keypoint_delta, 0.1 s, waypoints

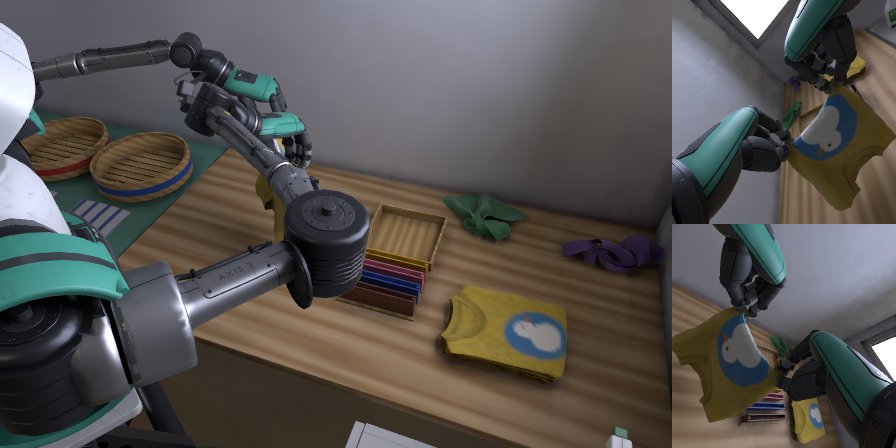R -102 537 811, 24 97 9, 64 -22 73, 1, tips 12 37 124, 22 51 126, 8 55 129, -13 47 122, -28 49 110. L -146 537 933, 24 97 7, -96 23 13, 0, tips 15 -50 121, 24 -59 127, 4 -41 122, -13 -47 121, -27 -49 109. Base. Camera 1680, -2 65 76, 100 3 0

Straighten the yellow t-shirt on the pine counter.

R501501499502499503497501497t507535483i497479490m497484490r500500500l500500500 L501500500500499499500499499t505477486i496523490m501501498r500500500l499499500 B513498437
